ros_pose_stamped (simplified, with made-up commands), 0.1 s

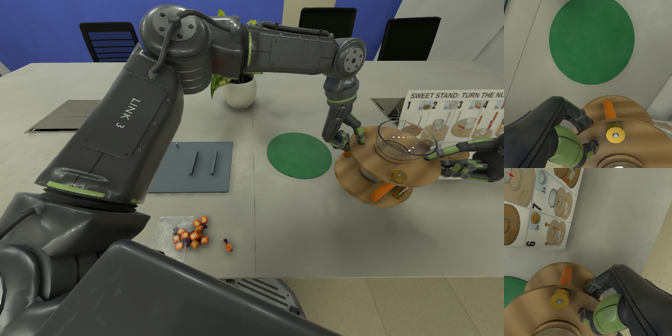R 506 -292 203, 4 85 -53, -3 -53 -85, 5, tips 15 38 124, 24 58 126, 7 58 126, -10 43 56, -22 42 51. L 514 -124 201, -5 -85 -52, -2 -52 85, 6, tips 16 -36 124, 24 -57 126, 7 -57 125, -10 -43 56, -22 -42 51. Base. Head 20 50. Camera 96 24 511, 60 22 -77, 34 -94 0
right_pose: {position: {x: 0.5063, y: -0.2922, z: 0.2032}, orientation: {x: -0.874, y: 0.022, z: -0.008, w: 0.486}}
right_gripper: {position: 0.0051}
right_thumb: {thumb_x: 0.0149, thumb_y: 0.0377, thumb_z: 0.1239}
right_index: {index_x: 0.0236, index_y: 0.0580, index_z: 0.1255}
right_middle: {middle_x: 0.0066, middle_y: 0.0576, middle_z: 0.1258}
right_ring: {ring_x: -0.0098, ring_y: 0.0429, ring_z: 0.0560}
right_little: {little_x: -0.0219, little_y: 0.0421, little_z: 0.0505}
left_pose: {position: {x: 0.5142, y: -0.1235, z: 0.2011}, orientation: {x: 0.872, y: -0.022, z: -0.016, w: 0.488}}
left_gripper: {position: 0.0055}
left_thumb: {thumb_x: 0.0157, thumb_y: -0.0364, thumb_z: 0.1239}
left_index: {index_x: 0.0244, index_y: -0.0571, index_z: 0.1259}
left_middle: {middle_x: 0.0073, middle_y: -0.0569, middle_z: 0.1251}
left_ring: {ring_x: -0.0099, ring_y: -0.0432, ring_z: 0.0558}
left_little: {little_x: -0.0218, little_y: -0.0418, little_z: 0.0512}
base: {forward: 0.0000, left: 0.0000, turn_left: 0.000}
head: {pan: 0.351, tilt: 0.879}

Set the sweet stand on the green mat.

right_pose: {position: {x: 0.5065, y: -0.2930, z: 0.2042}, orientation: {x: -0.876, y: 0.023, z: -0.009, w: 0.482}}
right_gripper: {position: 0.0000}
right_thumb: {thumb_x: 0.0194, thumb_y: 0.0539, thumb_z: 0.1182}
right_index: {index_x: 0.0222, index_y: 0.0476, index_z: 0.1223}
right_middle: {middle_x: 0.0054, middle_y: 0.0439, middle_z: 0.1187}
right_ring: {ring_x: -0.0099, ring_y: 0.0432, ring_z: 0.0560}
right_little: {little_x: -0.0212, little_y: 0.0413, little_z: 0.0509}
left_pose: {position: {x: 0.5140, y: -0.1231, z: 0.2020}, orientation: {x: 0.874, y: -0.023, z: -0.016, w: 0.485}}
left_gripper: {position: 0.0000}
left_thumb: {thumb_x: 0.0178, thumb_y: -0.0534, thumb_z: 0.1177}
left_index: {index_x: 0.0211, index_y: -0.0452, index_z: 0.1214}
left_middle: {middle_x: 0.0055, middle_y: -0.0440, middle_z: 0.1174}
left_ring: {ring_x: -0.0101, ring_y: -0.0435, ring_z: 0.0556}
left_little: {little_x: -0.0211, little_y: -0.0409, little_z: 0.0520}
base: {forward: -0.0001, left: 0.0001, turn_left: 0.009}
